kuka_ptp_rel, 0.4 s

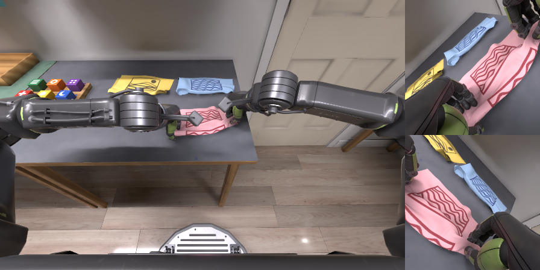R joints 84 45 -82 123 -125 76 -117, 461 -99 26, 3 1 -100, 95 30 3, 0, tips 17 45 122, 21 59 126, 4 57 125, -13 51 121, -28 53 110. L joints 85 40 -86 131 49 -89 84, 420 89 14, 3 -1 -100, -99 11 -3, 30, tips 16 -27 123, 21 -70 124, 4 -73 124, -13 -71 122, -28 -73 110. Torso joints 274. Base. Head 0 52. Camera 96 0 415, 61 0 -79, 0 -100 0

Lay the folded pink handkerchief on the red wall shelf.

R: PTP_REL {A1 0.03, A2 0.03, A3 0.01, A4 0.14, A5 -0.03, A6 0.06, A7 0.09}
L: PTP_REL {A1 -0.22, A2 -0.02, A3 -0.14, A4 0.20, A5 -0.36, A6 -0.07, A7 0.23}
L: GRIP(20.9)
L: SET_thumb({thumb_x -1.1, thumb_y 0.0, thumb_z 0.9})
L: SET_index({index_x 0.0, index_y 2.3, index_z -0.1})
L: SET_middle({middle_x 0.0, middle_y 3.7, middle_z 0.7})
L: SET_ring({ring_x 0.0, ring_y 5.4, ring_z 0.0})
L: SET_little({little_x -0.2, little_y 5.5, little_z 0.0})
